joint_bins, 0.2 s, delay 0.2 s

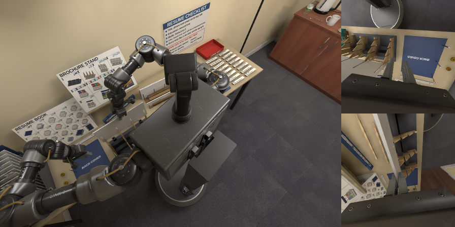R joints 98 -8 -106 93 -59 2 111, 450 116 310, 4 25 -97, -99 15 0, 5. L joints 90 68 -101 114 -72 8 117, 409 392 279, -6 -25 -97, 32 91 -26, 22. Torso joints 921. Base. Camera -118 210 1184, 35 -33 -87, -72 -69 -3

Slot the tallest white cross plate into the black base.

119 127 123 124 132 122 123 0 128 128 128 128 128 128 128 52 128 128 128 128
